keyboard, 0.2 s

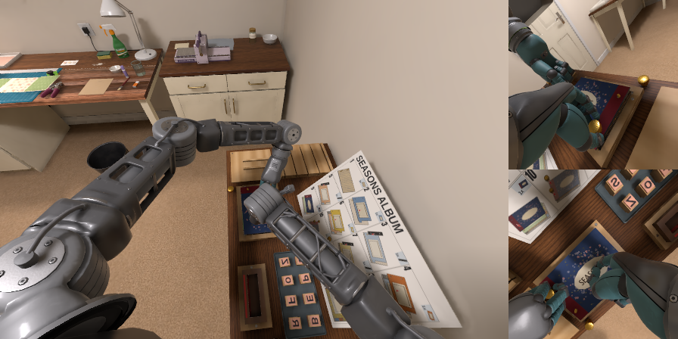R 8 614 307, -23 55 80, 15 84 -53, 0, tips 33 78 94, 29 110 121, 5 40 64, -10 37 58. L 54 654 392, 0 100 0, 42 0 91, 24, tips 16 -28 124, 24 -66 125, 6 -67 125, -10 -42 57. Base. Head 48 55. Camera 686, 0 81 58, 100 0 0

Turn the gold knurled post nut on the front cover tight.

L> s1 q24 z2 thumb 0 1 0 ring 0 1 4
